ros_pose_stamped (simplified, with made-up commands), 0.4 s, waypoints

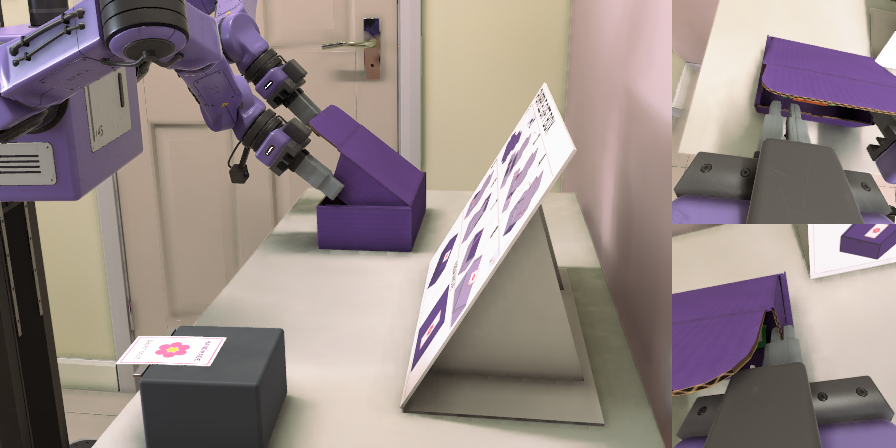R 498 -88 878, 78 -11 -62, -13 -99 1, 2. L 466 90 941, 70 -10 -71, -14 -99 0, 9. Base. Camera 591 -1302 1198, -7 95 -30, 100 7 -3
right_pose: {position: {x: 0.4981, y: -0.0883, z: 0.8776}, orientation: {x: 0.898, y: -0.054, z: 0.435, w: 0.033}}
right_gripper: {position: 0.0015}
left_pose: {position: {x: 0.4665, y: 0.0897, z: 0.9412}, orientation: {x: 0.922, y: -0.063, z: 0.382, w: 0.025}}
left_gripper: {position: 0.0092}
base: {forward: 0.0000, left: 0.0000, turn_left: 0.000}

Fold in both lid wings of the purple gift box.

right_pose: {position: {x: 0.4984, y: -0.0887, z: 0.8774}, orientation: {x: 0.897, y: -0.056, z: 0.437, w: 0.032}}
right_gripper: {position: 0.0005}
left_pose: {position: {x: 0.4605, y: 0.0443, z: 0.9950}, orientation: {x: 0.962, y: -0.058, z: 0.266, w: 0.015}}
left_gripper: {position: 0.0002}
base: {forward: 0.0001, left: 0.0000, turn_left: 0.000}
